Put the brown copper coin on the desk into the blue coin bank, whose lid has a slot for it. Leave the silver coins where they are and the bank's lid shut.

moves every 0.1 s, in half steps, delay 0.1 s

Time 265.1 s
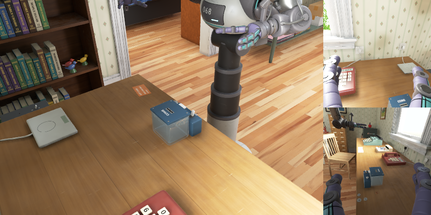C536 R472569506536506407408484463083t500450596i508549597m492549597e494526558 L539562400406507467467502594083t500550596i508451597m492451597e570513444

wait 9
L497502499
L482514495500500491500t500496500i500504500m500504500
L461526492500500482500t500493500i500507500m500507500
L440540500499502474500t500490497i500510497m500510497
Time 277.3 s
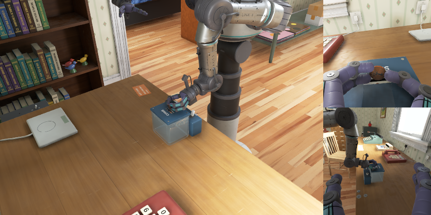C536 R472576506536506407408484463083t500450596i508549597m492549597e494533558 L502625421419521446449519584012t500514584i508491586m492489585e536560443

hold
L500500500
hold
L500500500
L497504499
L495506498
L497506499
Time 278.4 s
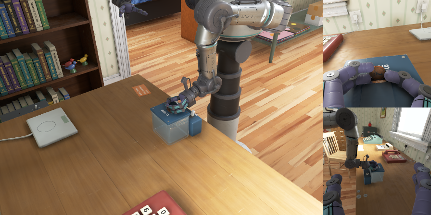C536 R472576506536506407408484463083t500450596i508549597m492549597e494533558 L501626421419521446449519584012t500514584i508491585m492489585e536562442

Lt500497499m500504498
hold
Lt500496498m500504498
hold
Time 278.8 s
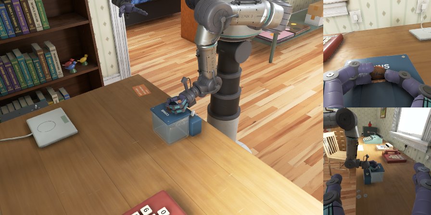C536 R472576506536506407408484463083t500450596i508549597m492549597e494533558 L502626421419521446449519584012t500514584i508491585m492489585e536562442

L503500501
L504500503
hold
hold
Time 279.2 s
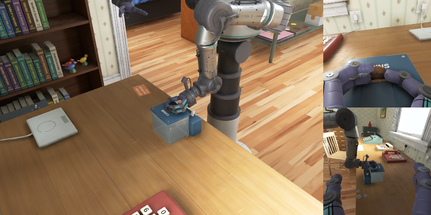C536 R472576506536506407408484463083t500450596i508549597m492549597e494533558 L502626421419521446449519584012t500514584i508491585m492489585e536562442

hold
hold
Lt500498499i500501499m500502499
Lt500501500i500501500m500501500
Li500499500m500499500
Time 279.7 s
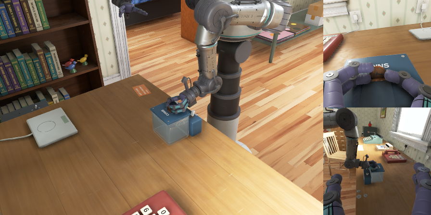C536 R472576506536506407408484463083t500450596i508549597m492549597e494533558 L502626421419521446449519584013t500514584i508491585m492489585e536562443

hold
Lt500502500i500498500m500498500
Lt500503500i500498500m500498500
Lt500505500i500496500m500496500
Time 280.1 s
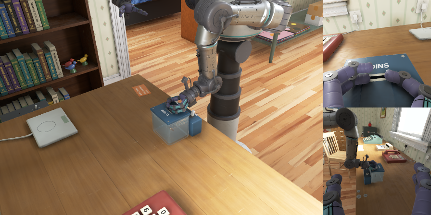C536 R472576506536506407408484463083t500450596i508549597m492549597e494533558 L502626421419521446449519584015t500514584i508490585m492487585e536562442

Lt500505500i500497500m500496500
Lt500505500m500497500
Lt500505500m500499500
L501492502504500498500t500506501i500498500m500498500
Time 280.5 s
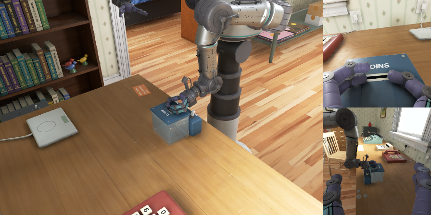C536 R472576506536506407408484463083t500450596i508549597m492549597e494533558 L502626421419521446449519584021t500518583i508487585m492484585e536562442

L501478502510498493500t500509501i500493500m500495500
L504458503517496489500t500510501i500489500m500492500
L509442505525494483500t500508500i500487500m500490500
L516434510531492481500t500506500i500490500m500491500
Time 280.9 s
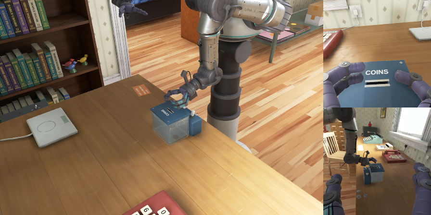C536 R472576506536506407408484463083t500450596i508549597m492549597e494533558 L503618422423534447448512584039t500528584i508478585m492477585e540548443

L523434515531494481500t500502501i500493501
L526444516529494482500t500501501
L526456516523494484500t500499500
L518472514515496490500t500500499
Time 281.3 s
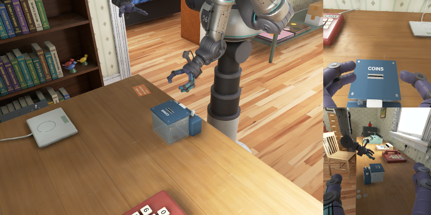C536 R472576506536506407408484463083t500450596i508549597m492549597e494533558 L508606425431555453444502583047t500530585i508471586m492472585e554529446

L507488505507500497500
hold
L502500499500500500500
hold
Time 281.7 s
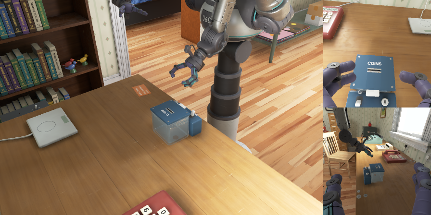C536 R472576506536506407408484463083t500450596i508549597m492549597e494533558 L509605426432558455444500583047t500530584i508471586m492472585e556527446

L500498500
hold
hold
hold
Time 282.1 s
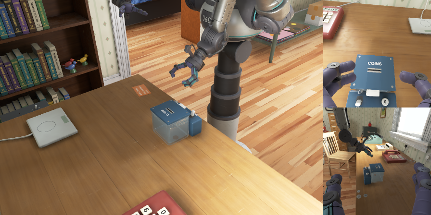C536 R472576506536506407408484463083t500450596i508549597m492549597e494533558 L509605426432557454444500583047t500530584i508471586m492472585e556527446

hold
hold
hold
hold
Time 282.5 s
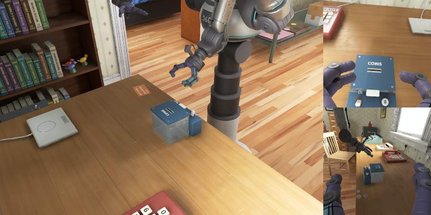C536 R472576506536506407408484463083t500450596i508549597m492549597e494533558 L509605426432557454444500583047t500530584i508471586m492472585e556527446

done
